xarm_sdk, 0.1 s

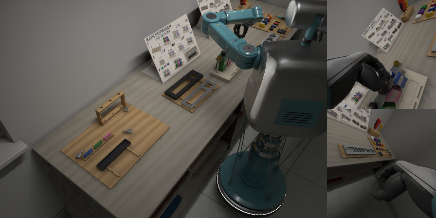R 519 -251 224, 0 0 -100, 100 -1 0, 35, tips 15 22 124, 24 72 125, 7 72 125. L 536 202 226, 1 0 -100, -83 -55 -1, 25, tips 14 -28 123, 23 -68 125, 6 -68 124. Base. Camera -1045 505 1139, 69 8 -72, 12 -99 1
right.set_servo_cartesian([518.7, -250.7, 223.8, -180.0, 0.1, 89.4])
right.set_gripper_position(311)
right.move_thumb(14.7, 21.6, 124.0)
right.move_index(24.1, 71.6, 125.5)
right.move_middle(6.6, 71.9, 124.9)
left.set_servo_cartesian([535.8, 202.5, 225.9, -179.6, -0.5, -56.5])
left.set_gripper_position(223)
left.move_thumb(14.4, -27.8, 123.5)
left.move_index(23.2, -68.0, 125.2)
left.move_middle(6.3, -68.0, 124.1)
base.move(0.0, 0.0, 0.0)

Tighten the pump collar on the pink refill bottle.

right.set_servo_cartesian([518.7, -250.8, 223.8, -180.0, 0.0, 89.4])
right.set_gripper_position(313)
right.move_thumb(14.8, 21.7, 124.0)
right.move_index(24.5, 72.0, 125.5)
right.move_middle(6.7, 71.9, 124.8)
left.set_servo_cartesian([547.3, 209.2, 223.5, -179.4, -0.7, -47.0])
left.set_gripper_position(91)
left.move_thumb(16.4, -42.8, 119.5)
left.move_index(22.1, -60.9, 123.4)
left.move_middle(6.2, -60.4, 121.4)
